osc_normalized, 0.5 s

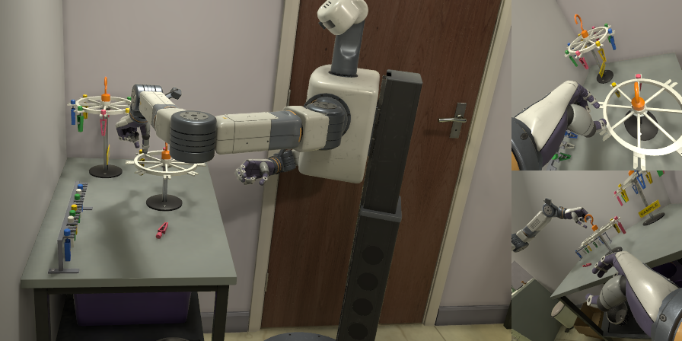R 292 -115 74, -15 97 -20, 97 19 18, 44, tips 15 17 124, 24 76 125, 7 76 126, -10 40 66, -21 39 60. L 590 99 204, -7 -23 -97, -83 56 -7, 14, tips 15 -27 124, 15 -67 126, 6 -44 74, -10 -41 66, -22 -39 60. Base. Camera -23 1523 748, 17 -92 -36, -97 -22 10

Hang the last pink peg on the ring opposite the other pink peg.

[0.000, 0.000, 0.000, 0.000, 0.000, 0.000, 0.10, 0.000, 0.000, 0.000, 0.000, 0.000, 0.000, 0.000, 0.000, 0.000, 0.000, 0.000, 0.000, 0.000, 0.000, 0.000, -0.366, 0.563, -0.338, -0.173, 0.089, 0.470, 0.70, 0.000, 0.000, 0.000, 0.000, 0.000, 0.000, 0.000, 0.000, 0.000, 0.000, 0.000, 0.000, 0.000, 0.000, 0.000, 0.000, 0.000, 0.000]
